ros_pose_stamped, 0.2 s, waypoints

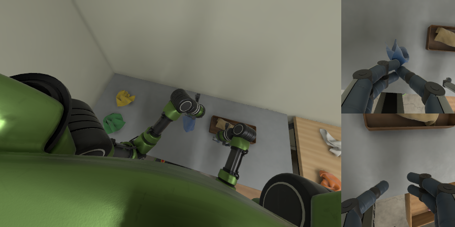R 342 -247 1024, 1 -26 -97, 4 -96 26, 30, tips 0 -24 146, 12 23 146, -12 23 146. L 399 -16 1175, 25 1 -97, 1 -100 0, 0, tips 0 6 146, 12 -6 147, -12 -5 147. Base. Head 18 66. Camera 89 18 1823, 39 13 -91, 30 -95 0
right_pose: {position: {x: 0.3420, y: -0.2469, z: 1.0244}, orientation: {x: 0.991, y: 0.019, z: 0.003, w: 0.131}}
right_gripper: {position: 0.0301}
right_thumb: {thumb_x: 0.0000, thumb_y: -0.0243, thumb_z: 0.1457}
right_index: {index_x: 0.0115, index_y: 0.0231, index_z: 0.1465}
right_middle: {middle_x: -0.0115, middle_y: 0.0227, middle_z: 0.1465}
left_pose: {position: {x: 0.3991, y: -0.0161, z: 1.1745}, orientation: {x: -0.992, y: -0.005, z: -0.128, w: 0.003}}
left_gripper: {position: 0.0000}
left_thumb: {thumb_x: 0.0000, thumb_y: 0.0063, thumb_z: 0.1462}
left_index: {index_x: 0.0115, index_y: -0.0062, index_z: 0.1472}
left_middle: {middle_x: -0.0115, middle_y: -0.0051, middle_z: 0.1471}
base: {forward: 0.0000, left: 0.0000, turn_left: 0.000}
head: {pan: 0.310, tilt: 1.145}

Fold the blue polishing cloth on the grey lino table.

right_pose: {position: {x: 0.3417, y: -0.2470, z: 1.0244}, orientation: {x: 0.991, y: 0.019, z: 0.003, w: 0.131}}
right_gripper: {position: 0.0302}
right_thumb: {thumb_x: 0.0000, thumb_y: -0.0242, thumb_z: 0.1458}
right_index: {index_x: 0.0115, index_y: 0.0232, index_z: 0.1464}
right_middle: {middle_x: -0.0115, middle_y: 0.0226, middle_z: 0.1464}
left_pose: {position: {x: 0.3872, y: -0.0484, z: 1.1654}, orientation: {x: -0.992, y: -0.005, z: -0.124, w: 0.001}}
left_thumb: {thumb_x: 0.0000, thumb_y: -0.0037, thumb_z: 0.1416}
left_index: {index_x: 0.0115, index_y: 0.0008, index_z: 0.1443}
left_middle: {middle_x: -0.0115, middle_y: 0.0028, middle_z: 0.1442}
base: {forward: 0.0001, left: 0.0000, turn_left: 0.000}
